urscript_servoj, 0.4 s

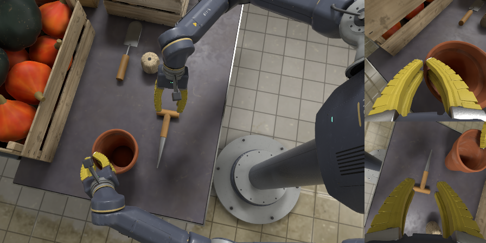R joints 39 49 -47 119 -136 93 -62, 501 -189 906, 13 46 -88, 99 -4 12, 50. L joints 42 7 -32 69 -145 71 -56, 758 -24 856, 39 -66 -64, -86 -51 0, 5. Camera 464 106 1808, -1 -26 -97, -100 2 0
servoj([0.6725, 0.8467, -0.8192, 2.0786, -2.3738, 1.6199, -1.0873]) # right
rq_move(140) # right
servoj([0.7301, 0.1277, -0.5663, 1.2060, -2.5336, 1.2339, -0.9808]) # left
rq_move(243) # left

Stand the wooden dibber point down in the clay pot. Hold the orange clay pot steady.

servoj([0.4745, 0.8370, -0.6931, 1.8998, -2.2190, 1.4315, -1.1589]) # right
rq_move(125) # right
servoj([0.7297, 0.1272, -0.5666, 1.2067, -2.5362, 1.2331, -0.9780]) # left
rq_move(247) # left
